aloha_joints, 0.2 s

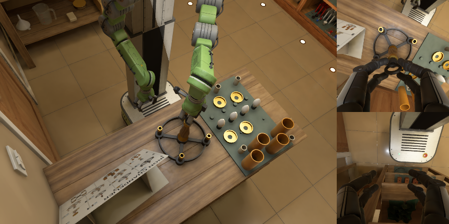R joints -9 -35 -1 101 158 76 73, 172 -186 702, 0 0 -100, -8 100 0, 70, tips 18 -43 147, 18 43 147, -18 43 147, -18 -43 147. L joints -41 39 30 45 115 154 88, 507 -178 1098, -1 1 -100, -37 93 1, 18, tips 18 17 146, 18 -17 146, -18 -17 146, -18 17 146. Torso joints 825. Base. Camera 833 -576 2029, -36 31 -88, 53 84 8
[-0.721, 0.682, 0.528, 0.793, 1.999, 2.692, 1.532, 0.14, 0.018, 0.017, 0.146, 0.018, -0.017, 0.146, -0.018, -0.017, 0.146, -0.018, 0.017, 0.146, -0.150, -0.616, -0.022, 1.762, 2.766, 1.322, 1.270, 0.55, 0.018, -0.043, 0.147, 0.018, 0.043, 0.147, -0.018, 0.043, 0.147, -0.018, -0.043, 0.147, 0.825, 0.000, 0.000, 0.000]

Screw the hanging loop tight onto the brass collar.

[-0.721, 0.682, 0.528, 0.793, 2.000, 2.691, 1.530, 0.07, 0.018, 0.012, 0.145, 0.018, -0.009, 0.144, -0.018, -0.009, 0.144, -0.018, 0.009, 0.144, -0.150, -0.616, -0.022, 1.762, 2.766, 1.322, 1.269, 0.56, 0.018, -0.043, 0.147, 0.018, 0.043, 0.147, -0.018, 0.043, 0.147, -0.018, -0.043, 0.147, 0.825, 0.000, 0.000, 0.000]
